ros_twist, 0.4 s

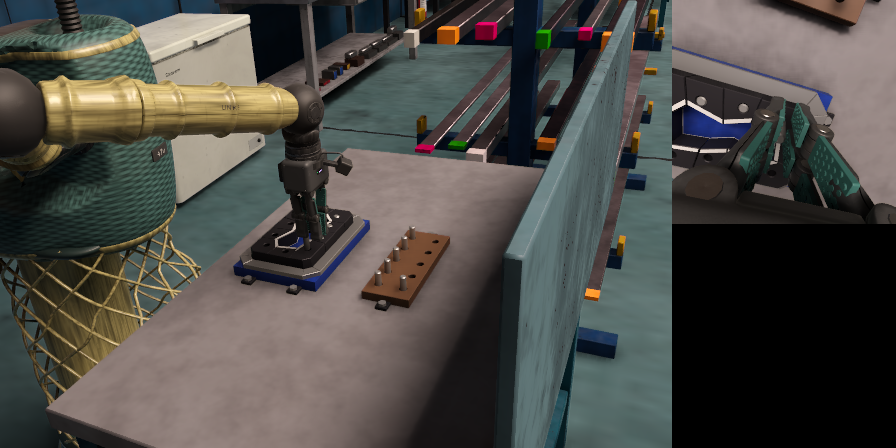R 629 -201 100, 0 0 -100, -16 -99 0, 10. Base. Camera 1035 -1237 687, -29 84 -47, 95 29 -8

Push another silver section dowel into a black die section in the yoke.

twist: {linear: {x: 0.003, y: -0.002, z: -0.051}, angular: {x: 0.00, y: 0.00, z: 0.00}}
gripper: {position: 0.000}
cmd_vel: {linear: {x: 0.000, y: 0.000}, angular: {z: 0.000}}
